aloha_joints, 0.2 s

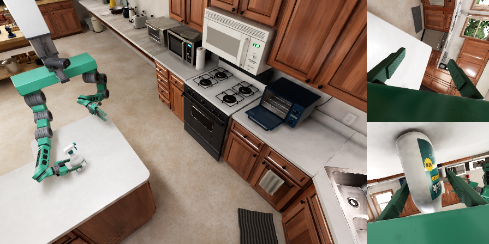R joints 20 28 35 27 127 -149 -38, 560 -226 78, -7 92 -38, -100 -7 0, 90. L joints -47 -51 52 124 91 105 99, 373 131 198, 85 30 -44, 45 4 89, 104. Torso joints 393. Base. Camera 1731 -156 1394, -52 46 -72, 66 75 0
[-0.813, -0.890, 0.901, 2.172, 1.595, 1.840, 1.720, 1.00, 0.355, 0.490, 0.619, 0.479, 2.218, -2.594, -0.661, 0.87, 0.393, 0.000, 0.000, 0.000]

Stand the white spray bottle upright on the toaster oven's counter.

[-0.813, -0.890, 0.901, 2.171, 1.596, 1.840, 1.721, 1.00, 0.342, 0.471, 0.624, 0.499, 2.203, -2.571, -0.671, 0.87, 0.393, 0.000, 0.000, 0.000]
